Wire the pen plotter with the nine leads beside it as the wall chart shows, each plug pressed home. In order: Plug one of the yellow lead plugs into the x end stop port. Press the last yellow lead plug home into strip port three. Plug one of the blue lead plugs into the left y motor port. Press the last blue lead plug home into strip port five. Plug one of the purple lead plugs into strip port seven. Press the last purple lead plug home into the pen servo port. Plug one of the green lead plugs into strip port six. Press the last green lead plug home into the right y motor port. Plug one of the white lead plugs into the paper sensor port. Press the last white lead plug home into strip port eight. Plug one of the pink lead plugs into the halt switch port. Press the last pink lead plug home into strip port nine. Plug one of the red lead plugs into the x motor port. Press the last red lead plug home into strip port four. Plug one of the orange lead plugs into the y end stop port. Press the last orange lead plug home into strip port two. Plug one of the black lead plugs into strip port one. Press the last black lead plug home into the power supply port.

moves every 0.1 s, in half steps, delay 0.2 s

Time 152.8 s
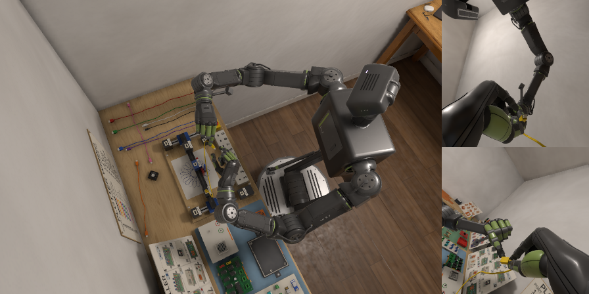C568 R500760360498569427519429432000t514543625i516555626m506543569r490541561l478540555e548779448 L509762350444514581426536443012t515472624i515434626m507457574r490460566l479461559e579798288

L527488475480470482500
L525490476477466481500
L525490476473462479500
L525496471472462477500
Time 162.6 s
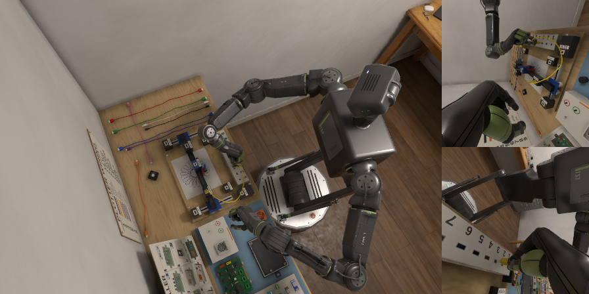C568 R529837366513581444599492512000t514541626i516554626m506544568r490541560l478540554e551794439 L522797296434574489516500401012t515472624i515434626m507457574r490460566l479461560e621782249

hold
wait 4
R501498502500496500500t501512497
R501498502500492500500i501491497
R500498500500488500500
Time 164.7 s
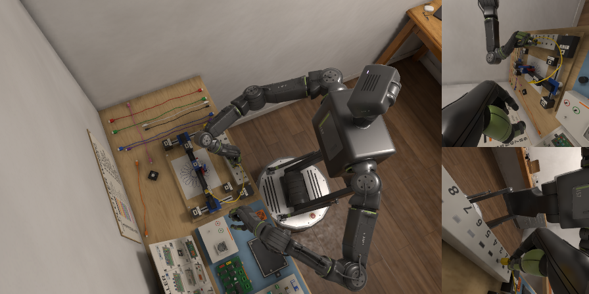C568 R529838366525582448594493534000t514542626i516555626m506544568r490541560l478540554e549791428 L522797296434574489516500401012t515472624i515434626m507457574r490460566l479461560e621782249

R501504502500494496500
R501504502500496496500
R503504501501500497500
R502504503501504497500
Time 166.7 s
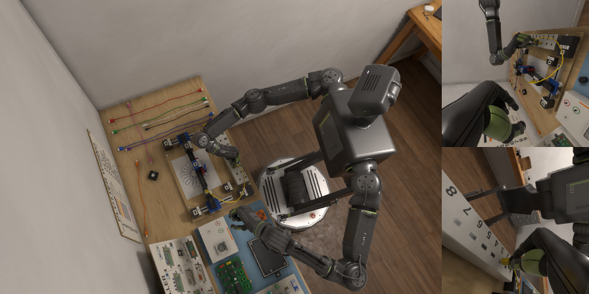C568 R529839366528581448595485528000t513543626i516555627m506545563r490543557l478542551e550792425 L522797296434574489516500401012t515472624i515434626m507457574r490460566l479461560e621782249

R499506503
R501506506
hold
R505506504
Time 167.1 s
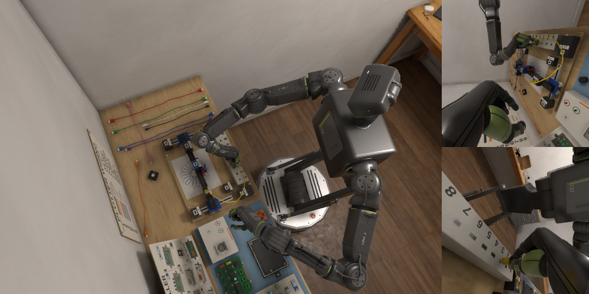C568 R528840366528581448595485528000t513544625i516555627m506545564r490543557l478542551e550792424 L522797296434574489516500401012t515472624i515434626m507457574r490460566l479461560e621783249

R506506503
hold
R501506502r500499500
hold
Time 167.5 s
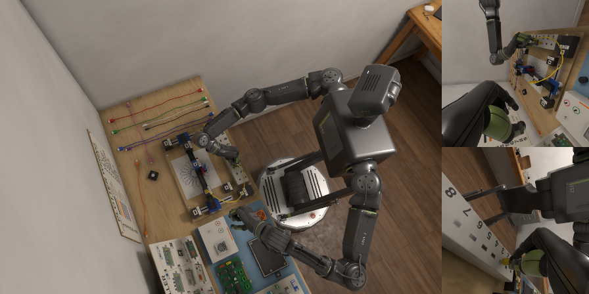C568 R529840366528581448595485528000t513544625i516555627m506545564r490543557l478542551e550792425 L522797296434574489516500401012t515472624i515434626m507457574r490460566l479461560e621783249

hold
hold
R502504503500506500500
R503502505500512500500e501504525
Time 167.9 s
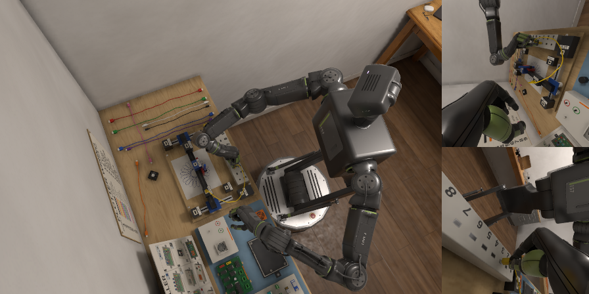C568 R529840366528581448595485528000t513544625i516555627m506545564r490542557l478542551e550792425 L522797296434574489516500401012t515472624i515434626m507457574r490460566l479461560e621783249

R504502507500524500500
R506502506500534500500l501499501
R508502505500538500500
R508502505500538500500
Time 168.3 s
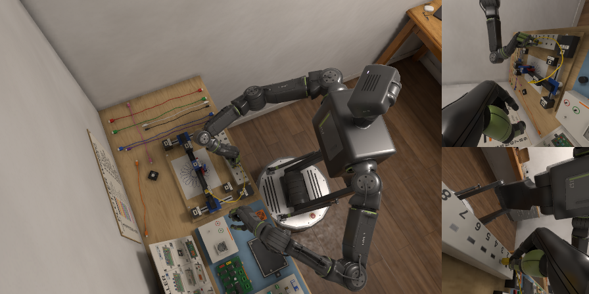C568 R528840366523581446597485519000t513544625i516555627m506545564r490542557l478542551e550793430 L522797295434574489516500401012t515472624i515434626m507457574r490460566l479461560e621783249

R508502505500536500500
R506502503500532500500e514510552
R504504502500522500500
R502504503500506500500
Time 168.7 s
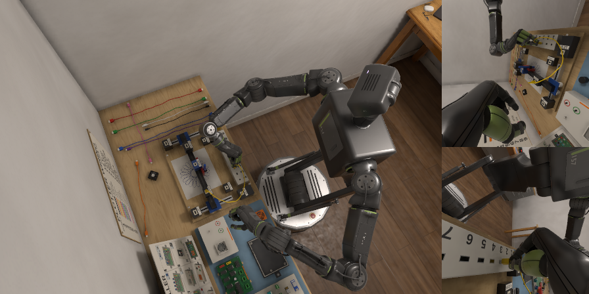C568 R529840366508581442599485493000t513544625i516555626m506545564r490542557l478541552e553798444 L522797296434574489516500401012t515472624i515434626m507457574r490460566l479461560e621782249

R499504503500490500500
R498506501500478500500
R498506501502474499500
R498506501502472499500
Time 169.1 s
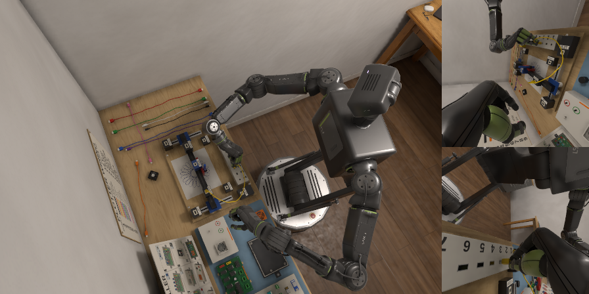C568 R529840366504581441598485487000t513544625i516555627m506545564r490542557l478541552e553798447 L522797296434574489516500401012t515472624i515434626m507457574r490460566l479461560e621783249

R498508501501472502500
R501508502501472502500
R501508502503482501500
hold
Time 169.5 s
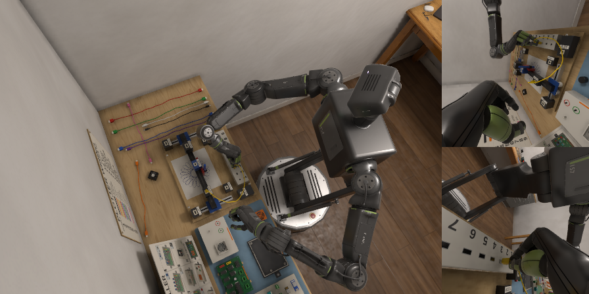C568 R529840366516580443599485507000t513544625i516555627m506545564r490542557l478541552e551796437 L522797296434574489516500401012t515472624i515434626m507457574r490460566l479461560e621783249

hold
hold
R502510503502502496500t503514496i502485495l500501499
R502512503505504492500r499501499
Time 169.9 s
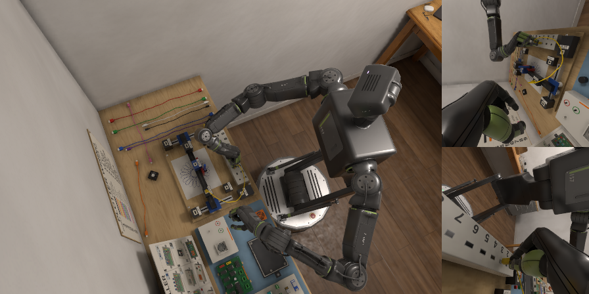C568 R529840366521581445598485514000t513544625i516555627m506545564r490542557l478541552e550794433 L522797296434574489516500401012t515472624i515434626m507457574r490460566l479461560e621783249

R500512504503500494500i503484495m500500499
R500512504503492498500
R501512502503490501500
R503512498503490501500
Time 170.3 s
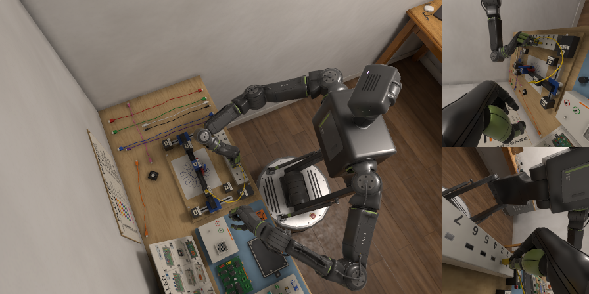C568 R529840366524580445597481514000t512544625i516555627m506546564r490543556l478542551e550794430 L522797296434574489516500401012t515472624i515434626m507457574r490460566l479461560e621783249

R501512502
R501512506
R500512504501500502500
R503512501
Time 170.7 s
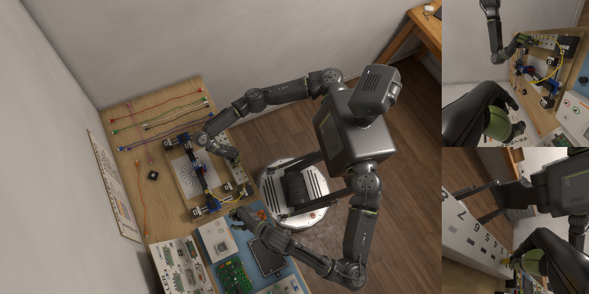C568 R529840366527581448596480520000t513544625i517555626m506546563r489543556l478542551e550793426 L522797296434574489516500401012t515472624i515434626m507457574r490460566l479461560e621783249

hold
R502512503
hold
hold
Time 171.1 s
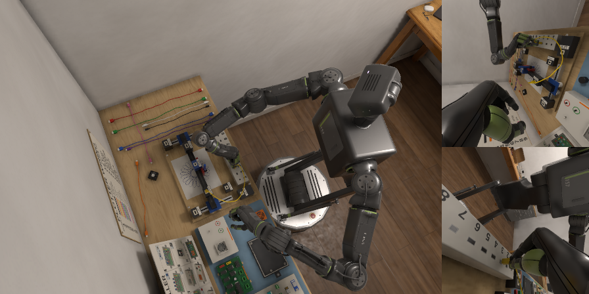C568 R528840366527581447596481520000t513544625i517555626m506546563r489543556l478542551e550793425 L522797296434574489516500401012t515472624i515434626m507457574r490460566l479461560e621783249

hold
R502512503502504499500t504516495i502482494
R502514503503508498500t504517494
R502514503503510498500
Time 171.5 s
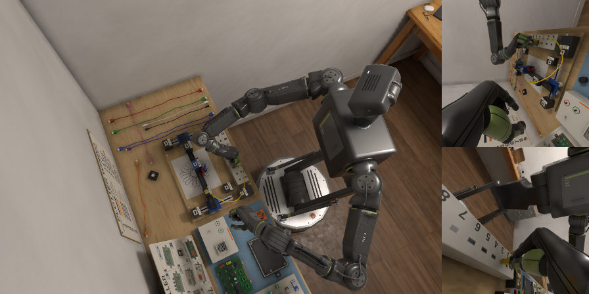C568 R528840366527581448596480520000t513544625i517555627m506546563r489543556l478542551e550793425 L522797296434574489516500401012t515472624i515434626m507457574r490460566l479461560e621783249

R503514505503510498500
R503514505502508496500
R502516503502508496500
hold
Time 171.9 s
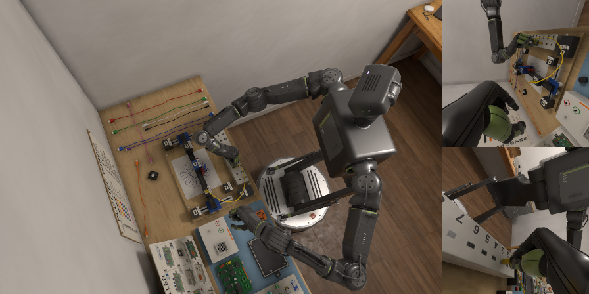C568 R528840366526581447597478514000t511546625i516555626m506546563r489543556l478542551e550794427 L522797296434574489516500401012t515472624i515434626m507457574r490460566l479461560e621783249

R502514503
R502514503503502501500
R503514501
hold
R501514506
